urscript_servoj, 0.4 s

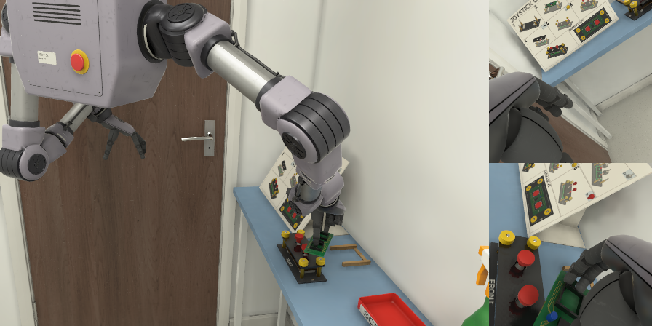R joints -52 62 106 2 -16 59, 290 -494 930, 1 -2 -100, 100 2 1, 58, tips 15 11 124, 24 84 125, 5 84 125, -12 42 56, -28 39 51. L joints -17 -2 139 25 -94 -38, 320 189 1019, 0 -1 -100, -70 72 0, 96, tips 15 12 123, 26 -105 124, 5 -106 125, -16 -106 122, -40 -102 103. Torso joints 615. Base. Camera -721 -684 1484, 87 37 -34, 41 -91 6
servoj([-0.9075, 1.0877, 1.8539, 0.0304, -0.2878, 1.0293]) # right
rq_move(100) # right
set_thumb([0.015, 0.011, 0.124]) # right
set_index([0.024, 0.084, 0.125]) # right
set_middle([0.005, 0.084, 0.125]) # right
set_ring([-0.012, 0.042, 0.056]) # right
set_little([-0.028, 0.039, 0.051]) # right
servoj([-0.3029, -0.0263, 2.4297, 0.4337, -1.6443, -0.6719]) # left
rq_move(0) # left
set_thumb([0.015, 0.012, 0.123]) # left
set_index([0.026, -0.105, 0.124]) # left
set_middle([0.005, -0.106, 0.125]) # left
set_ring([-0.016, -0.106, 0.122]) # left
set_little([-0.040, -0.102, 0.103]) # left
set_torso([0.615])
set_base([0.000, 0.000, 0.0000])

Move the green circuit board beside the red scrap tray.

servoj([-1.0948, 1.2603, 1.7732, -0.6415, -0.3303, 2.0423]) # right
rq_move(140) # right
set_thumb([0.016, 0.020, 0.124]) # right
set_index([0.024, 0.080, 0.125]) # right
set_middle([0.005, 0.078, 0.124]) # right
set_little([-0.027, 0.040, 0.051]) # right
servoj([-0.3019, -0.0297, 2.4294, 0.4303, -1.6456, -0.6746]) # left
